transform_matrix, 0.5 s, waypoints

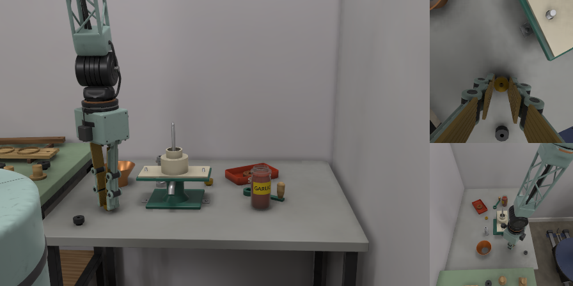R 521 -520 33, 0 0 -100, -99 -13 0, 26. Base. Camera -550 45 512, 72 -64 -27, -66 -75 -1
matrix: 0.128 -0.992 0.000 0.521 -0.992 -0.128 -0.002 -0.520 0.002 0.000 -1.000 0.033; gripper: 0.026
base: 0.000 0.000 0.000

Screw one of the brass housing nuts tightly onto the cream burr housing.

matrix: 0.236 -0.972 0.003 0.518 -0.972 -0.236 0.000 -0.539 0.001 -0.003 -1.000 0.106; gripper: 0.000
